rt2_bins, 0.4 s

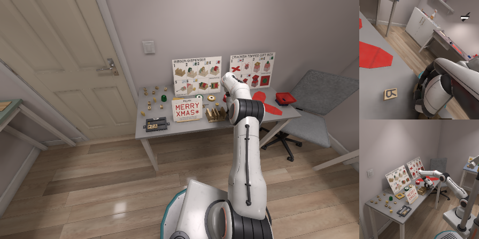R 700 -2 15, 0 0 -100, -69 -72 0, 11, tips 24 43 154, 25 89 156, 9 62 102, -14 58 91, -30 56 82. Base. Camera 15 182 721, 60 21 -77, 33 -95 0

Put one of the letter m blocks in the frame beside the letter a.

0 128 125 157 128 129 136 255 128 130 127 129 125 127 128 128 125 128 129 125 128 129 126 128 128 128
